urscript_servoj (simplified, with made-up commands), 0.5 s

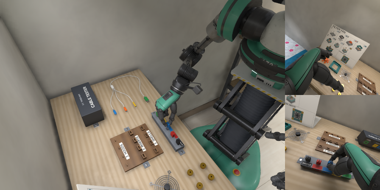R joints 15 30 -21 127 13 -82 60, 480 -145 63, 13 30 -94, 95 -32 2, 0, tips 15 36 124, 17 56 125, 6 45 63, -10 43 56, -22 42 51. L joints 21 33 6 143 37 -90 85, 471 193 283, 45 -66 -60, -81 -59 4, 96, tips 15 12 123, 21 -106 124, 4 -106 125, -13 -107 122, -28 -104 102. Torso joints 241. Base. Camera 847 171 737, -42 -55 -73, -78 63 -2
right: servoj([0.2582, 0.5297, -0.3706, 2.2215, 0.2224, -1.4304, 1.0419])
right: rq_move(255)
right: set_thumb([0.015, 0.036, 0.124])
right: set_index([0.017, 0.056, 0.125])
right: set_middle([0.006, 0.045, 0.063])
right: set_ring([-0.010, 0.043, 0.056])
right: set_little([-0.022, 0.042, 0.051])
left: servoj([0.3626, 0.5783, 0.1053, 2.5032, 0.6374, -1.5686, 1.4833])
left: rq_move(0)
left: set_thumb([0.015, 0.012, 0.123])
left: set_index([0.021, -0.106, 0.124])
left: set_middle([0.004, -0.106, 0.125])
left: set_ring([-0.013, -0.107, 0.122])
left: set_little([-0.028, -0.104, 0.102])
set_torso([0.241])
set_base([0.000, 0.000, 0.0000])

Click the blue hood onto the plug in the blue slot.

right: servoj([0.2243, 0.5315, -0.3785, 2.1968, 0.2004, -1.3769, 1.0444])
right: set_thumb([0.017, 0.043, 0.122])
right: set_index([0.018, 0.048, 0.123])
right: set_little([-0.021, 0.041, 0.051])
set_base([0.000, 0.000, 0.0001])
